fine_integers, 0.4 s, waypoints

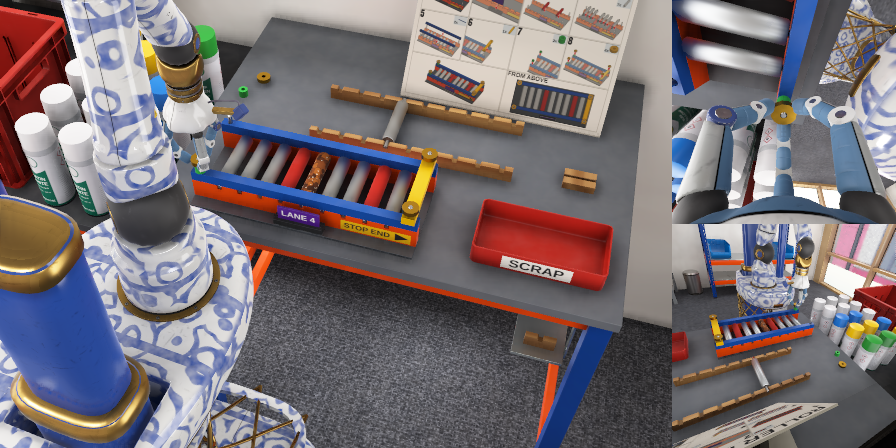R 328 93 101, 0 0 -100, -97 26 0, 24, tips 0 -20 146, 17 9 146, -17 9 145. Base. Camera -529 -518 1077, 61 25 -75, 36 -93 -1
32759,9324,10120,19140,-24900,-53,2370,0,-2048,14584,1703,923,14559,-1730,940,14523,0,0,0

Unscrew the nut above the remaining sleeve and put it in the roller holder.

32573,9251,10120,20453,-23788,-46,933,0,-1187,14215,747,54,14037,-671,640,14054,49,8,0
